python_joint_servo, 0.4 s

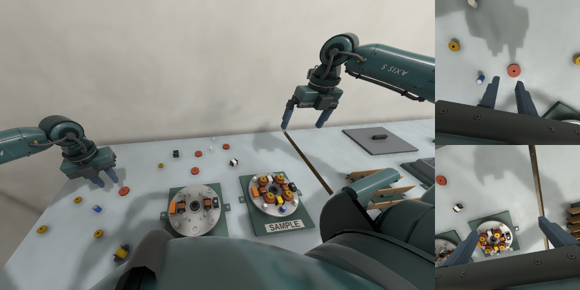R joints 143 81 -131 107 -79 98 -140, 380 -430 1023, 1 1 -100, -29 -96 -1, 110. L joints 93 44 -103 94 -88 79 -125, 489 213 883, -1 -1 -100, 8 -100 0, 30. Torso joints 364. Base. Camera 107 -29 1297, 69 -26 -68, -35 -94 0
right.servo_j([2.496, 1.412, -2.290, 1.861, -1.386, 1.711, -2.438])
right.gripper.move(0.110)
left.servo_j([1.630, 0.760, -1.802, 1.647, -1.533, 1.379, -2.184])
left.gripper.move(0.030)
torso.move(0.364)
base.move(0.000, 0.000, 0.000)

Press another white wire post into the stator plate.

right.servo_j([2.496, 1.411, -2.291, 1.860, -1.386, 1.711, -2.439])
left.servo_j([1.567, 0.680, -1.778, 1.174, -1.496, 1.381, -2.484])
